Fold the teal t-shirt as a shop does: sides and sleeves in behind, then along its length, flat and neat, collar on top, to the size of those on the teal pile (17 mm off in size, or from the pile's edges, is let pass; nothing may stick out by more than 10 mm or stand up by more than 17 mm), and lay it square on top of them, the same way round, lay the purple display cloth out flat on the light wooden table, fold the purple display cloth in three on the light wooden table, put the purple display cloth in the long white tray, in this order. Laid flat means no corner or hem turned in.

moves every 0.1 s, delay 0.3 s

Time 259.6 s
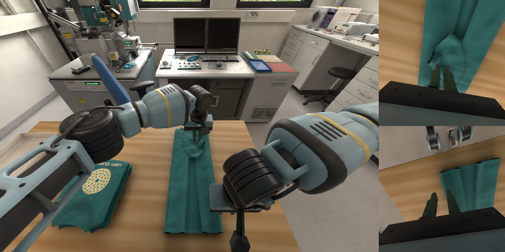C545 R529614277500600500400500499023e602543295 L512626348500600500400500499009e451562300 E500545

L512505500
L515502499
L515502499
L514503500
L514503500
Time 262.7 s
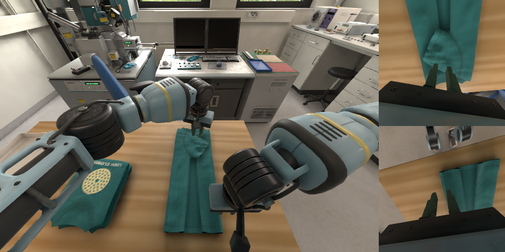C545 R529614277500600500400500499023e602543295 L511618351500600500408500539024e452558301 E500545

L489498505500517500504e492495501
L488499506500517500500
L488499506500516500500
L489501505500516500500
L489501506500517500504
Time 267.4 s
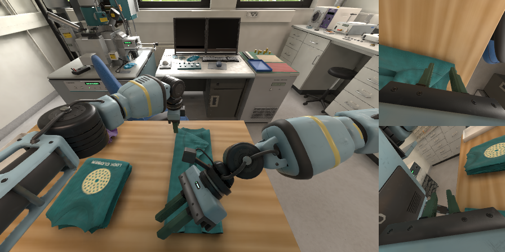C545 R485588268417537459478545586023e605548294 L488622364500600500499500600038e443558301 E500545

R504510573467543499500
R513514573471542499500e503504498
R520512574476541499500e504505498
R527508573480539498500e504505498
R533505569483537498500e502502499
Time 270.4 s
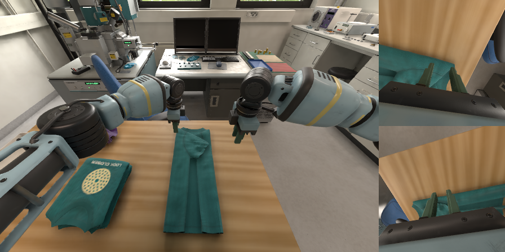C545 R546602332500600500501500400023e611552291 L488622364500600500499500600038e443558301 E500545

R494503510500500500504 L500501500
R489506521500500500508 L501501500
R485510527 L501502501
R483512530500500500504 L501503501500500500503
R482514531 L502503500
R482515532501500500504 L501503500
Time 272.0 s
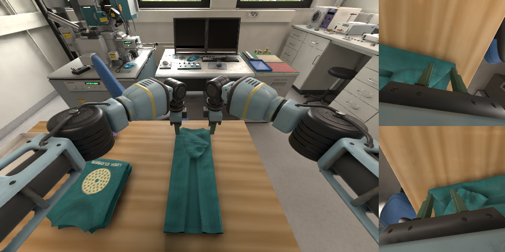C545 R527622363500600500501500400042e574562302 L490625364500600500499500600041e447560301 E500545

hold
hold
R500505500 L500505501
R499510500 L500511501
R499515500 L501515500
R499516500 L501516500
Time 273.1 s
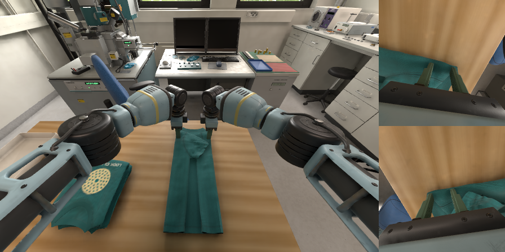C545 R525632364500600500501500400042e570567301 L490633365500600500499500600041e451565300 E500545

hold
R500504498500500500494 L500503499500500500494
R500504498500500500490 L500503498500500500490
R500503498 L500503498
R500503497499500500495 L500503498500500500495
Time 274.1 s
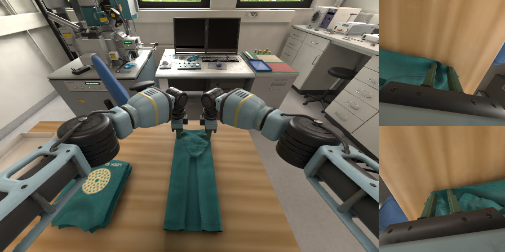C545 R525633363500600500501500400023e571566301 L491634364500600501500499600024e448565301 E500545

R501503497500500500495 L500503497499500500496
R500503497 L500503497
R500503496499500500495 L499503497500500500494
L499503497
R501504497499500500495 L499504497500500501494
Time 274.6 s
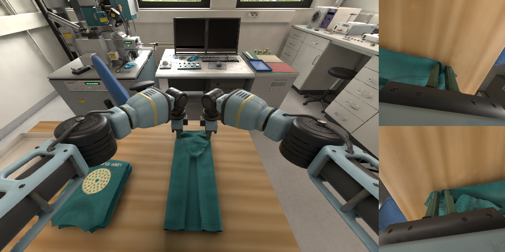C545 R525633361500600501501501400015e573567301 L491633362500600500499500600016e446565301 E500545

R501504496500500500495 L499504496499500501494
R501504496 L499503496
hold
hold
R501504499499500499490
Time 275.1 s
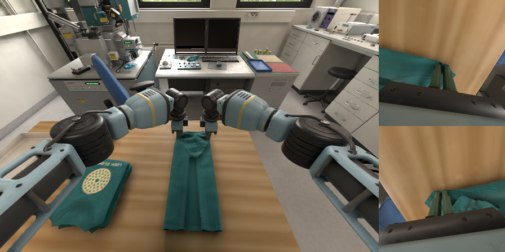C545 R525633360499600501501501400006e575567301 L491633361500600500499500600007e444565301 E500545

hold
hold
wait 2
R501495498500500500500 L499495499500500500500
R501486497 L499486498501500500500
R500480497501500500500 L499480497502500500500
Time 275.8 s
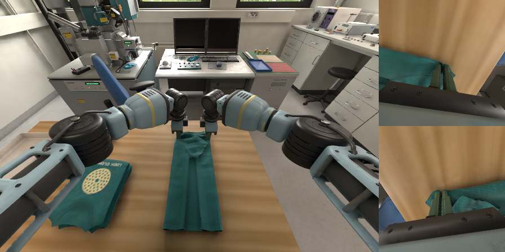C545 R525633360500600501501501400004e574567301 L491633361500600500499500600007e444565301 E500545

R500479496502500500500 L500479495502500500500e488485502
R500479494502500500500 L499479494
R500479493502501500500 L500480493501500500500
R500480491 L500480491502500500500
R500478489502500500500 L500478489502500500500
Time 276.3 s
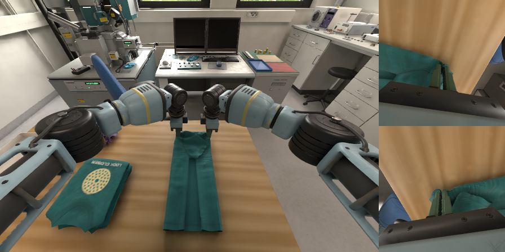C545 R525625358500600503501503400004e580563301 L491625359500600503499497600007e438559301 E500545

R500478487e514487499 L499477487502500500500
R499478485502500500500 L499478484502500500500
R499478483502500500500 L500478482502500500500
R499478481502500500500 L500478481502500500500e485485498
R499480478502500500500 L500480479502500500500
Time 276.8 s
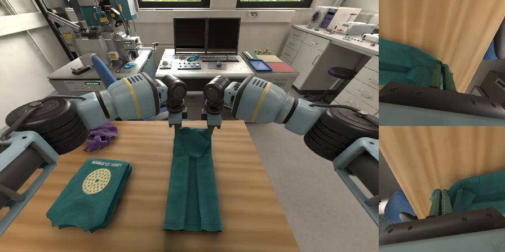C545 R525613352500600507501507400004e587556301 L490614353500600507499493600007e429553301 E500545

R500481476503500500500 L499482476503500500500
R499483474503500500500 L499483474503500501500
R499485472502500500500 L499484472502500501500
R500487471502500500500 L500486470502500500500
R499488470502500500500e510492496 L500489469502500500500
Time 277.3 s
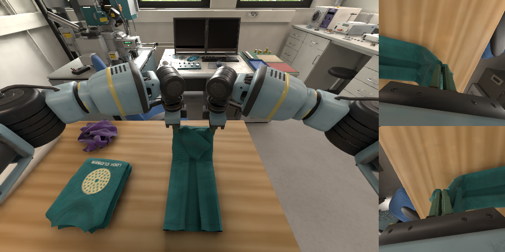C545 R525602341500599512501512401004e594552298 L490603342500599512499488599007e421547299 E500545

R499491468502500500500e509492496 L499492468502500500500
R499494468502500500500 L499494468503500500500
R499498468503500500500 L499498468503500500500
R499500468503500500500 L500500468502500500500e496495498
R499503468502500500500 L500503468502500500500
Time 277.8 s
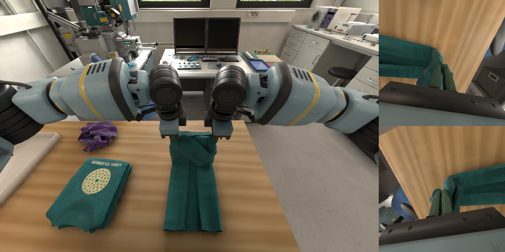C545 R525596324500599517501517401004e600549296 L490597325500599517499483599007e414544297 E500545

R499506468502500500500 L500506468502500500500
R499509470502500499500 L499510470502500500500
R499511472502500499500 L499512472503500501500
R499513473502500500500 L499514473503500501500
R500515475503500500500 L500515475502500500500
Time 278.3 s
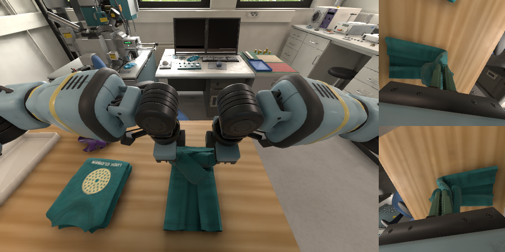C545 R524597307500598522501522402004e602550296 L490598308500598522499478598006e412543297 E500545

R500517477503500500500e496507502 L500516478502500500500
R499519479502500500500 L500518480502500500500
R499519482502500500500 L500519482502500500500e508509502
R499519484502499500500 L500520484502500500500e508509502
R500520486502500500500 L500521486502500500500
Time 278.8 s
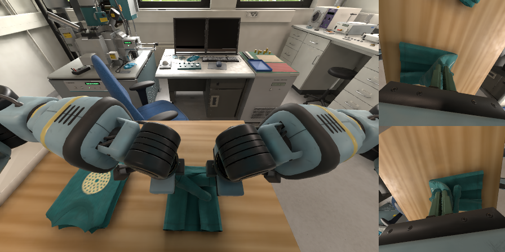C545 R524605294500596527501527404004e600554296 L490605295500596527499473596006e415548298 E500545

R500521488502500500500 L500521488502500500500
R500520491502500500500 L500520491502500500500
R500520492502500500500 L499520492502500500500
R500519494502500500500 L499519493502500500500
R500517495502500500500 L500517495502500500500
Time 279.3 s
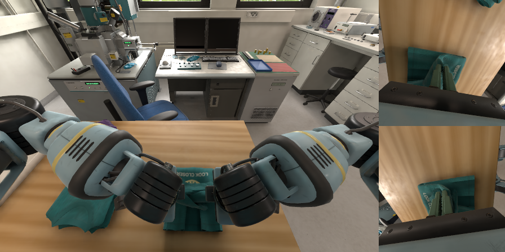C545 R524616286500595530501530405004e597562297 L490616287500595531499469595006e419555299 E500545

R500510497 L500511498
R500504499
L500500500
hold
hold
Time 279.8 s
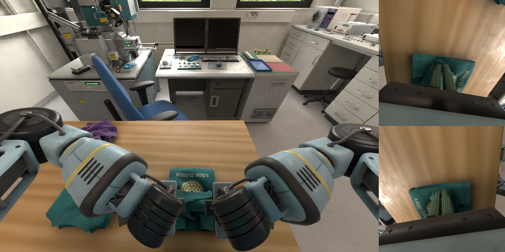C545 R524624284500594533501533406004e595567296 L490624284500594533499467594006e421560299 E500545

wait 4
R500502503501500500500 L500503503
R500505506 L500506505501500500500
R500507507 L499507506
R500506506501500500500 L499506506
R500504504
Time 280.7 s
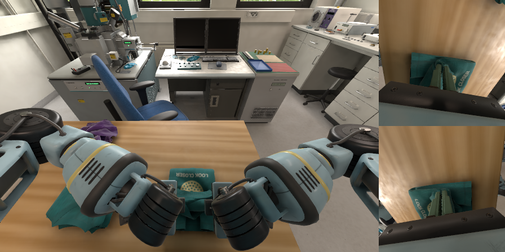C545 R524625285500594534501534406004e596568296 L490625285500594534499466594006e421560299 E500545

hold
hold
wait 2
R500497496499500500500 L500498496
R500495493498500500518 L500496493498500500516
R500495496 L501496497
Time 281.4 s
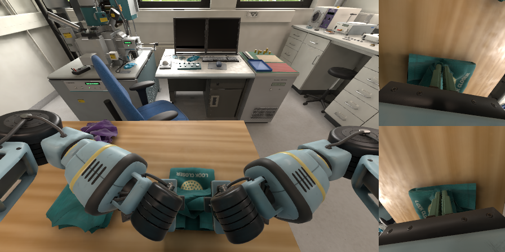C545 R524626287500594534501534406004e596568296 L490627287500594534499466594006e420561298 E500545

R500497502 L500498503
R500499504 L500499503
R500500501499500500500
R500500496497500500500 L500500496497500500500
R500501491494500500500 L500501491494500500500
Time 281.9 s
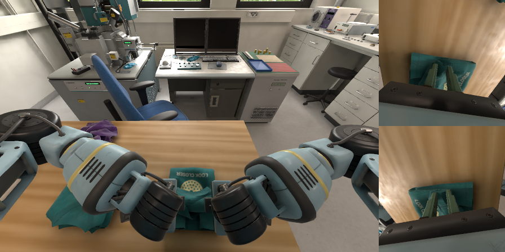C545 R524625286500594533501533406022e596568296 L490625286500595532499468595022e420560298 E500545

R500502487492500500500 L500502487492500500500
R500502485491500500500 L500502485491500500500e498500500
R500502483490500500500e501501499 L500503483490500500500
R500503481488500500500e501501499 L500503482489500500500
R500503480488500500500 L500503480488500500500
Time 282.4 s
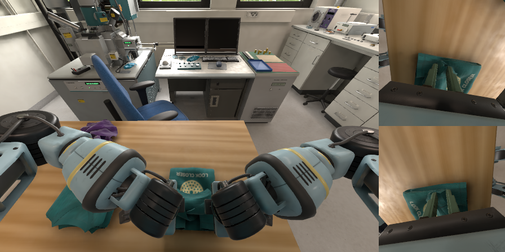C545 R524625281500598522501522402022e597569295 L490626281500598522499478598022e419561298 E500545

R500503479487500500500 L500503479487500500500
R500503479488500500500 L500503479487500500500
R500503479488500500500 L500503479488500500500
R500503480488500500500 L500503480489500500500
R500502481489500500500 L500502481489500500500
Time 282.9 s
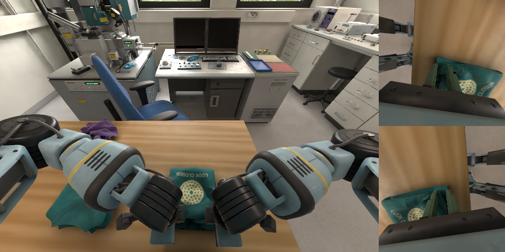C545 R524627270500600500501500400022e598571294 L490627270500600500499500600022e417564297 E500545

R499501483491500500500 L500502483490500500500
R499501484492500500500 L500501484492500500500
R500501487493500500500 L500501487493500500500
R501499490494500500500 L500499489494500500500
R502489493493500500500 L499489493493500500500
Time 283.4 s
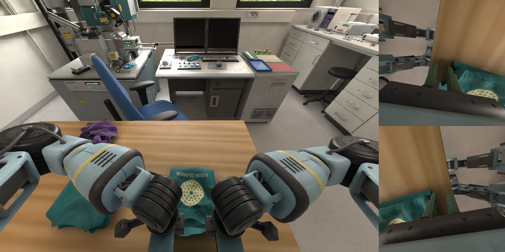C545 R524628260500598482501482402022e598575293 L490628260500598481499519598022e417569296 E500545

R505477498493500500500 L496476498493500500500
R510468510497500500500 L490468510497500500500
R513467519501500500500 L486467519501500500500
R509478515502500500500 L490478514502500500500
L496492505
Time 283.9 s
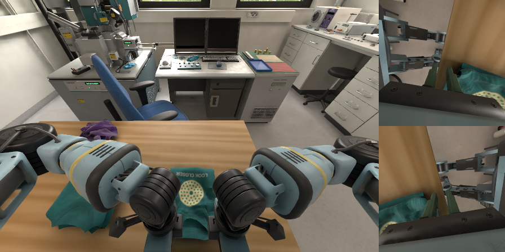C545 R527619259500596472501472404022e602571293 L488620259500596471499529596022e413565295 E500545

hold
R500500500
R500500500500500500509 L500501500500500500508
R499500508502500500500 L501501508502500500500e500494501
R498500519505500500517 L502500519505500500514
R497500529507500500500 L504500528507500500500
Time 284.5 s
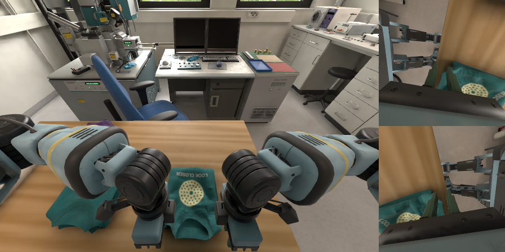C545 R529613263500596473501473404022e604567292 L485614263500596473499527596022e409561295 E500545

R496501533508500500511e498491503 L504501533508500500512
R495503535508500500500e497491503 L504502535508500500500
R495505536509500500509 L504504536509500500508
R495507535508500500500 L505507534508500500500
R496510532507500500505 L504510532507500500506
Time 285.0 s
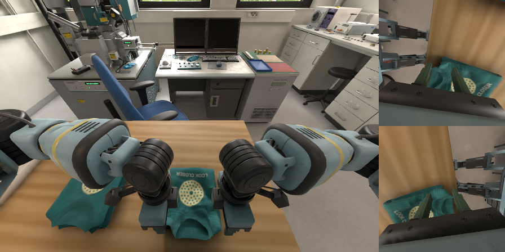C545 R527614275500599483501483401053e604563293 L487615275500599483499517599054e410557295 E500545

R496512527507500500500 L503511528506500500500
R496513523506500500500 L503513523505500500500
R497514518504500500500 L504514518504500500500
R498514514 L503515514503500500500
R498514510501500500500 L502514510
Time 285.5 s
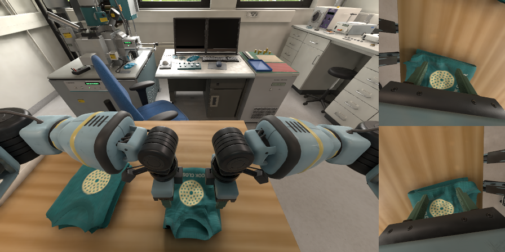C545 R524619292500600497501497400067e602564294 L489619292500600496499504600067e412558296 E500545

R498513507501500500503 L501512507501500500503
R499512503 L501511503
R499511501 L500512501501500500497
R500512500500500500497 L500512500
R500512500 L500512500e501503500
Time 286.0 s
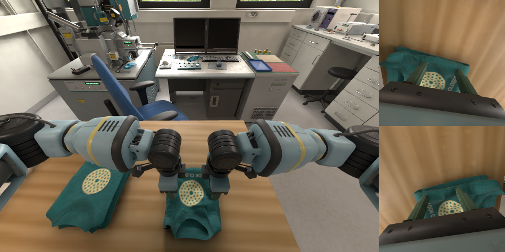C545 R523626298500600500501500400070e600568294 L490627298500600500499500600070e413562296 E500545

R500508500 L500509500
hold
hold
L500501500499500500503
R500501500500500500503 L500501500499500500503
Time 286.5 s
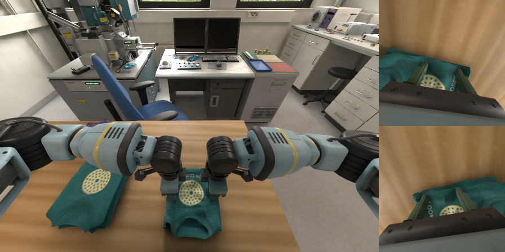C545 R523631298500600500501500400067e600570294 L490632298500600501499499600067e414564296 E500545

hold
L500502499500500500497
R500501500500500500497
hold
hold
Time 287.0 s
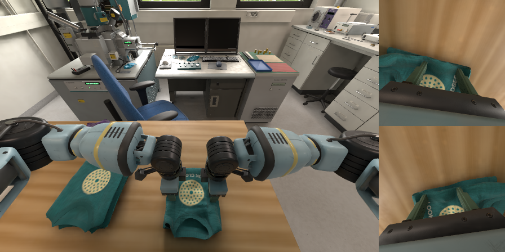C545 R523631298500600500501500400070e600570294 L490632299500600500499500600067e414564296 E500545

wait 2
L500501500500500500503
R500500498500500500503 L500501498
R500501495 L500501494
R500501491 L500501490
R500501487 L500501487500500500497
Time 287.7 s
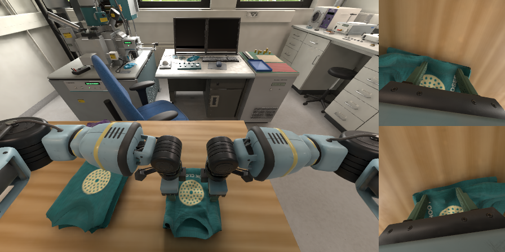C545 R523631298500600500501500400070e600570294 L490632298500600500499500600070e414564296 E500545

R500501485e501499500 L500501485
R500501484 L500502483
R500500486500500500497 L500502484
R500501492
hold
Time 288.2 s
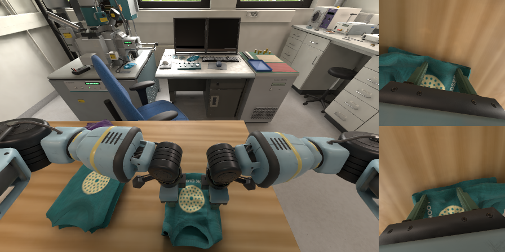C545 R523631291500600500501500400070e600570293 L490632292500600501499499600067e414565296 E500545

R500501500 L499501499499500500503
hold
L500501499
hold
R500501500500500500503
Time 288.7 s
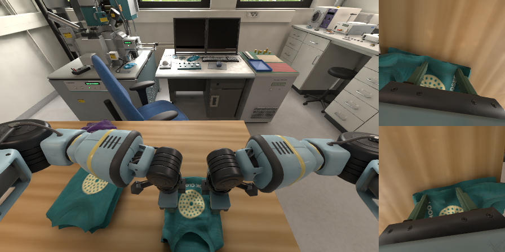C545 R523631289500600500501500400067e600571293 L490632290500600500499500600070e414565296 E500545

hold
hold
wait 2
R500500492 L500501491
R500500484 L500501484
R500501480 L500501480500500500500
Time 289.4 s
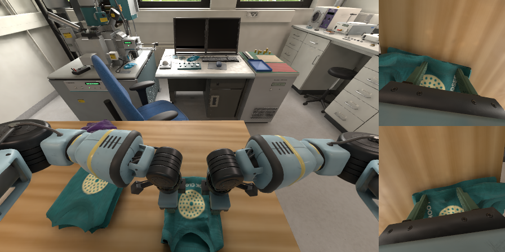C545 R523631289500600500501500400070e600571293 L490632290500600500499500600070e414565296 E500545

R500501481 L500501480
R500501482 L500502480
R500501482 L500502481
R500500483 L499501482
R500500485 L499501484
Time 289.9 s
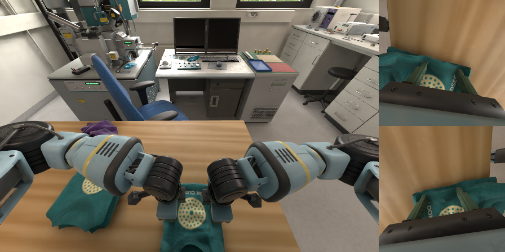C545 R523631281500600500501500400070e600573293 L490632282500600500499500600070e415567296 E500545

R499501488 L499501486e504501501
R500501490 L500501489e504500501
R500501494 L500501493
hold
hold
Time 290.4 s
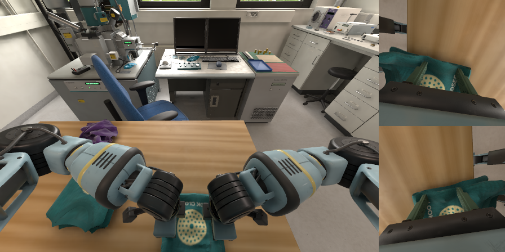C545 R523631273500600500501500400070e598575293 L490632274500600500499500600070e417568296 E500545

hold
R500500500
hold
hold
hold
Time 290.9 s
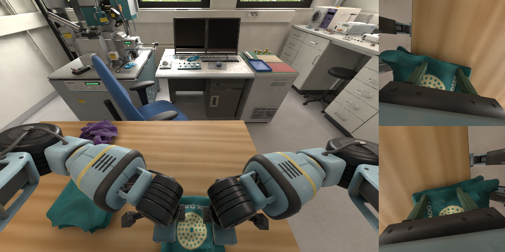C545 R523631272500600500501500400070e598575293 L490632272500600500499500600070e417568296 E500545

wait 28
R500495500 L500495500
R500487500500500501506 L500488500500500500506
R501480502 L499480501
R502475505500500500509 L498475504500500500509
R505473510 L495473509
R507474514e510478502 L492474512
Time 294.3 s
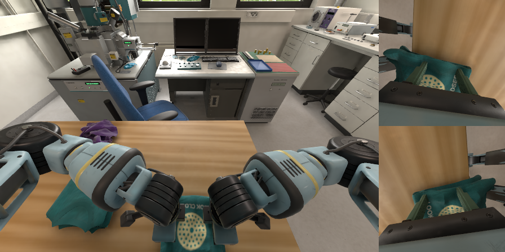C545 R523628272500600500501500400076e598573294 L490629273500600500499500600076e416566297 E500545

R505483510 L494483509
hold
hold
hold
hold
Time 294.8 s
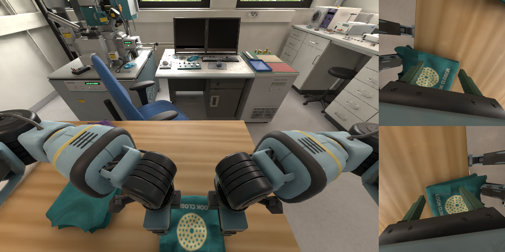C545 R526616277500600500501500400084e601564294 L487617276500600500499500600084e413559296 E500545

hold
B496502500
B488507500
B477513500
B467518500
B458523501
B452526501
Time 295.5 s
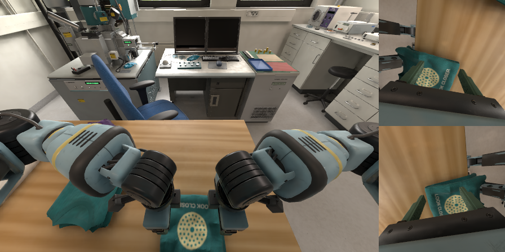C545 R525616276500600500501500400084e600564292 L487617276500600500499500600084e411559294 E500545

B447529500
B443531500
B442532501
B443532501
B445530500
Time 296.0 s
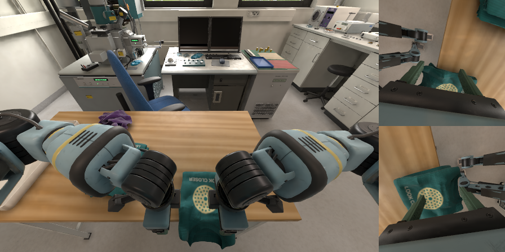C545 R526616277500600500501500400084e599565291 L487617276500600500499500600084e411559293 E500545

B449527500
B456524501
B464520501
B472515500
L501500502 B482510500
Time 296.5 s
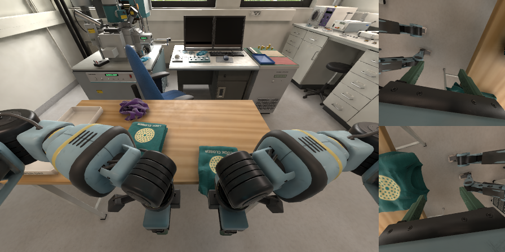C545 R526616277500600500501500400084e600565293 L488617277500600500499500600084e412559295 E500545

B492505500
hold
hold
hold
hold
